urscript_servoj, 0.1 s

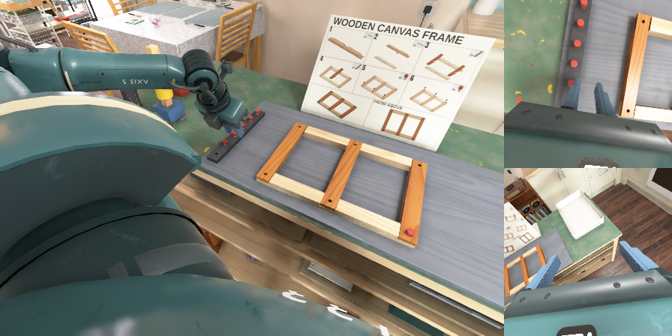R joints 22 102 27 125 -80 82 43, 375 -346 1287, 76 3 -65, -1 -100 -6, 110. L joints 81 103 -92 121 -110 59 41, 373 489 948, 42 12 -90, 30 -95 1, 26. Torso joints 407. Base. Head 51 46. Camera 80 62 1336, 44 54 -72, 77 -64 0
servoj([0.3921, 1.7829, 0.4794, 2.1846, -1.3968, 1.4380, 0.7505]) # right
rq_move(0) # right
servoj([1.4156, 1.8024, -1.6029, 2.1063, -1.9175, 1.0318, 0.7177]) # left
rq_move(195) # left
set_torso([0.407])
set_base([0.000, 0.000, 0.0000])
set_head([0.8822, 0.7988])

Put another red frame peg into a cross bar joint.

servoj([1.3855, 1.8307, -1.6272, 2.0458, -1.9136, 0.9709, 0.6776]) # left
set_base([0.000, 0.000, 0.0001])
